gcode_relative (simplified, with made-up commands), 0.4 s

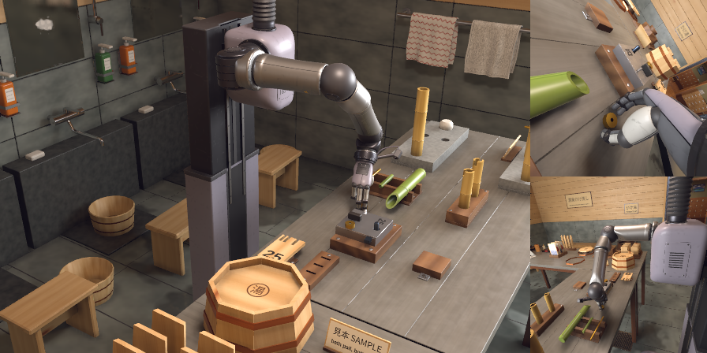R 389 -10 20, 0 -1 -100, 25 -97 1, 37, tips 12 14 104, 20 64 105, 6 64 105, -8 34 55. Base. Camera 1026 -1450 874, -50 74 -44, 83 56 0

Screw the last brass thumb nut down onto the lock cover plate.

G91 G1 X-0.3 Y0.0 Z-2.6 A0.0 B0.0 C0.0 S35.5
M100 (thumb) 0.0 1.3 0.0
M100 (index) 0.0 -1.3 0.0
M100 (middle) -0.5 -1.1 0.0
